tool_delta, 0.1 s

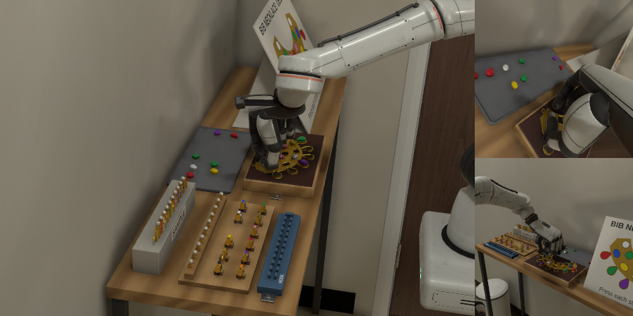R 86 800 1526, 1 100 1, -25 0 97, 6, tips 24 46 155, 25 87 157, 9 61 103, -14 59 90, -30 55 83. Base. Camera 1685, 2 46 89, 100 -4 0

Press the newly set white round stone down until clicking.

R500502494499500500501t500500500i500500500m500501502r500500501l500500501 B500500500
